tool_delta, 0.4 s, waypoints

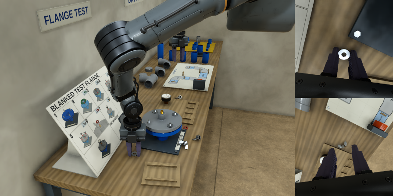R 161 422 1307, 0 100 0, 96 0 29, 35. L -69 624 753, 0 100 0, 100 0 -6, 25. Base. Camera 636, -1 45 89, 100 3 0

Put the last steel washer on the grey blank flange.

R500500500 L510508410500500500475 B500500500
